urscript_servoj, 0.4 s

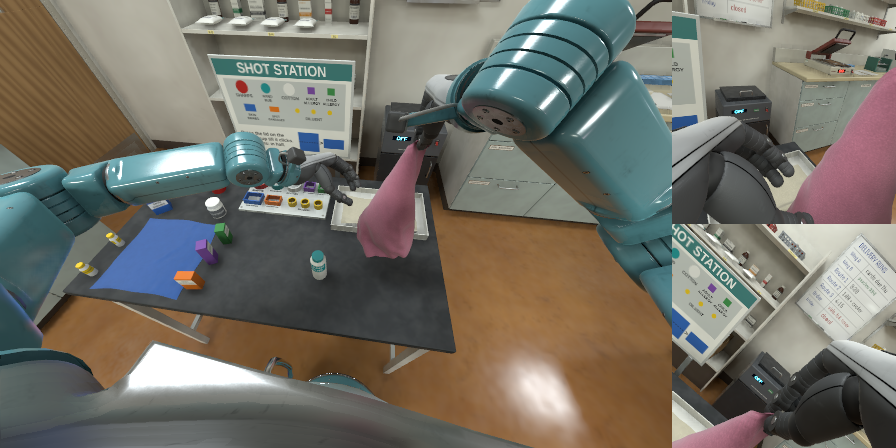R joints 81 19 -56 121 31 -109 64, 496 -49 403, 34 3 -94, 94 8 34, 0, tips 15 41 125, 22 52 126, 4 49 125. L joints 72 52 -76 116 58 -36 83, 489 65 267, -7 -75 -66, -100 9 0, 38, tips 15 -20 124, 21 -74 125, 4 -74 125. Torso joints 358. Base. Camera 125 17 608, 61 14 -78, 22 -98 0
servoj([1.4173, 0.3327, -0.9769, 2.1085, 0.5374, -1.9068, 1.1199]) # right
rq_move(255) # right
set_thumb([0.015, 0.041, 0.125]) # right
set_index([0.022, 0.052, 0.126]) # right
set_middle([0.004, 0.049, 0.125]) # right
servoj([1.2522, 0.9149, -1.3234, 2.0328, 1.0090, -0.6239, 1.4434]) # left
rq_move(153) # left
set_thumb([0.015, -0.020, 0.124]) # left
set_index([0.021, -0.074, 0.125]) # left
set_middle([0.004, -0.074, 0.125]) # left
set_torso([0.358])
set_base([0.000, 0.000, 0.0000])

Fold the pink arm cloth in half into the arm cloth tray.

servoj([1.4157, 0.3333, -0.9781, 2.1083, 0.5361, -1.9056, 1.1201]) # right
set_thumb([0.016, 0.053, 0.121]) # right
set_index([0.020, 0.042, 0.123]) # right
set_middle([0.005, 0.046, 0.124]) # right
servoj([1.1816, 1.0209, -1.4380, 1.9482, 1.2533, -0.2523, 1.2111]) # left
rq_move(145) # left
set_thumb([0.015, -0.019, 0.124]) # left
set_index([0.021, -0.075, 0.125]) # left
set_middle([0.004, -0.075, 0.125]) # left
